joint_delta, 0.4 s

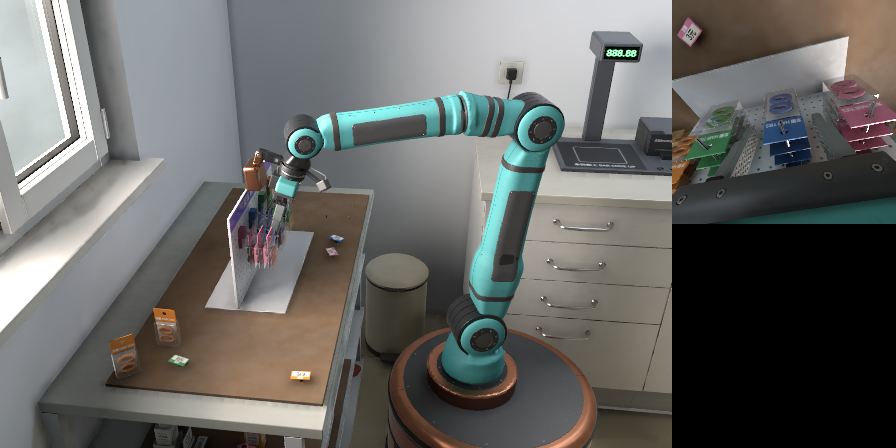R joints -21 -13 108 -5 68 16, 562 174 1012, 31 3 -95, -10 99 0, 70. Camera 76 1535 1768, 21 -85 -48, -97 -24 -1

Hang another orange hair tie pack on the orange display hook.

R498496492500512500500
